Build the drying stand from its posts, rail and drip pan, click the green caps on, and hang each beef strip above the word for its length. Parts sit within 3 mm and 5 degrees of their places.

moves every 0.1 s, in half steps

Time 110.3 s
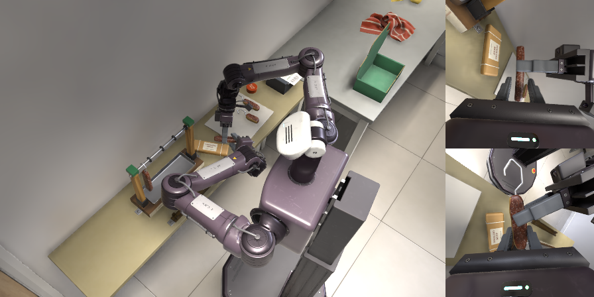C556 R509827479494587451499451413029e588754516 L517827482465542584512413549035e471771391

hold
L502498498500500500497
hold
L502498498500500500497
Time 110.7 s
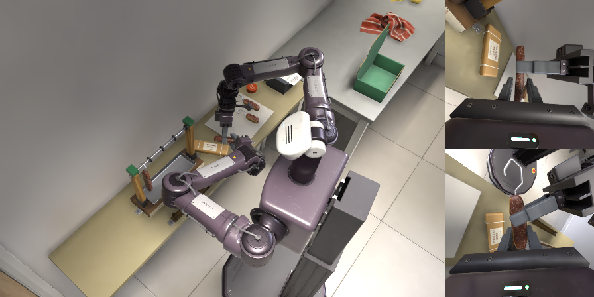C556 R509827479494587451499451413029e588754516 L517827482465542584512413549029e471771392

R502498498
L501498496500500500497
hold
L500498498502500500497
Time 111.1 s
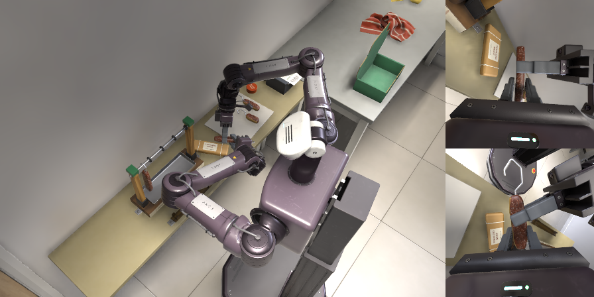C556 R509827479494587451499451413029e588754516 L517827482465542584512414549023e471771391

hold
L502498498500500500497
hold
L501498496500500500497
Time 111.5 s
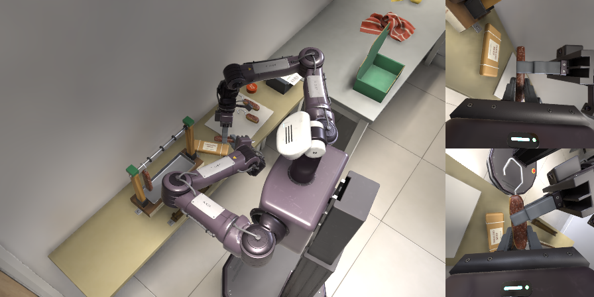C556 R509827479494587451499451413029e588754516 L517827482465542584512413548017e471770392

hold
hold
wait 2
R502498498502500500517
hold
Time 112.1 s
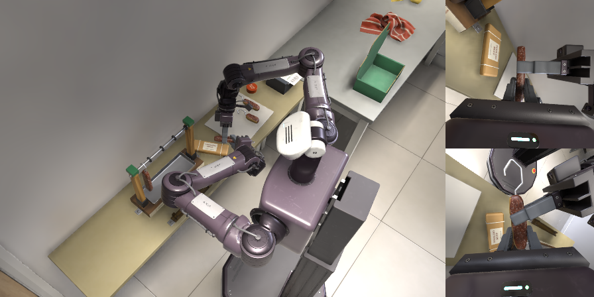C556 R509827479494587452499452412029e588754516 L517827482465542584512413548016e471770391

hold
hold
hold
hold
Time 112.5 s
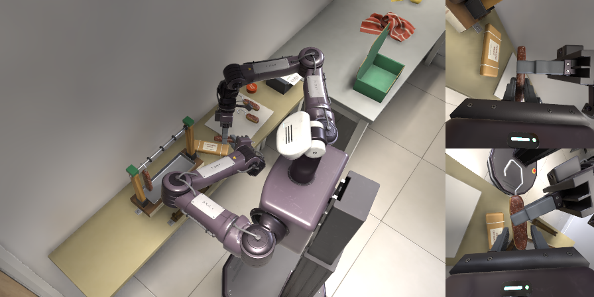C556 R509827479494588452499452412046e588754516 L517827482465542584512413548016e471770391

R501488504
R503468514e502484498
R504458536504504501500e511472496 L501496496502498500500
R506468564511512502503e517472494 L498496492502496498500
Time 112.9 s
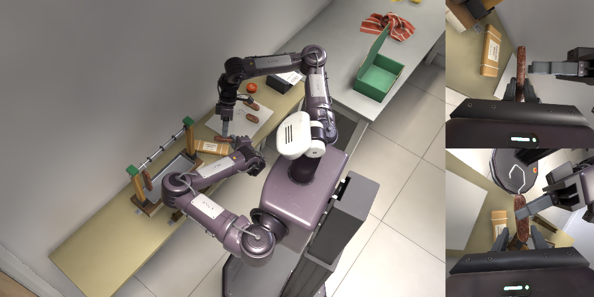C556 R510821486492589454497454411046e589751515 L517827482465542584511413548016e471771391

R508486586517518503500e522484495 L491494488505494493500
R513504598523522503500 L482492483508490488500
R521514600528526504500 L473492477510486481500
R531516600528528504500 L467490472513482477500
